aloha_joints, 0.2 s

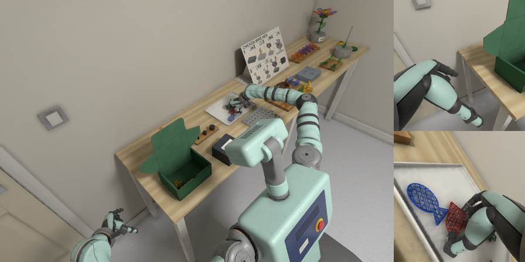R joints 108 88 -93 79 124 -49 4, 682 -410 804, 0 0 -100, 95 31 0, 30, tips 13 10 91, 13 69 92, 5 36 62. L joints -33 85 81 108 148 -83 47, 442 412 974, 0 -57 -82, -100 0 0, 61, tips 13 11 103, 13 -89 104, 5 -37 63. Torso joints 69. Base. Camera 15 403 1698, 56 -43 -71, -67 -74 -8
[-0.581, 1.491, 1.416, 1.878, 2.579, -1.448, 0.814, 0.75, 0.013, 0.011, 0.103, 0.013, -0.089, 0.104, 0.005, -0.037, 0.063, 1.876, 1.537, -1.616, 1.373, 2.162, -0.860, 0.074, 0.37, 0.013, 0.010, 0.091, 0.013, 0.069, 0.092, 0.005, 0.036, 0.062, 0.069, 0.000, 0.000, 0.000]

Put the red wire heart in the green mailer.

[-0.581, 1.492, 1.417, 1.877, 2.579, -1.449, 0.815, 0.75, 0.013, 0.010, 0.103, 0.013, -0.089, 0.104, 0.005, -0.037, 0.062, 1.913, 1.534, -1.671, 1.370, 2.181, -0.841, 0.058, 0.35, 0.013, 0.012, 0.091, 0.013, 0.067, 0.092, 0.005, 0.036, 0.061, 0.069, 0.000, 0.000, 0.000]
